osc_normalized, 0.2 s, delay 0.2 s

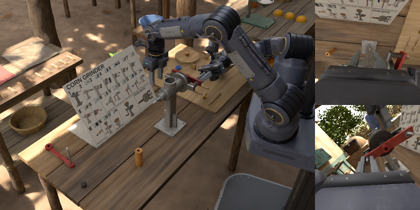R 406 1 1015, 25 97 0, 84 -21 -50, 14. L 567 107 1045, 0 0 -100, -25 -97 0, 43. Base. Camera 93 1148 1856, 32 -70 -64, -91 -41 -1

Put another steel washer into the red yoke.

[-0.004, 0.002, 0.003, 0.000, 0.000, 0.000, 0.49, 0.000, 0.000, 0.000, 0.000, 0.000, 0.000, 0.21, 0.000, 0.000, 0.000]
